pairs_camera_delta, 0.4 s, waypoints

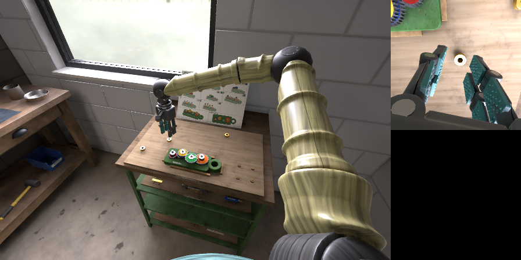R -139 3 891, 0 77 64, -82 -36 44, 38. Base. Head -29 40. Camera 675, 0 -77 -64

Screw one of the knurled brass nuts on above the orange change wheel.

position x=-3 y=+27 z=+41 rotation rx=+0.3 ry=-13.0 rz=-10.7 | base forward=+0 left=+0 turn_left=+0.0 | head pan=+0.1 tilt=+0.0
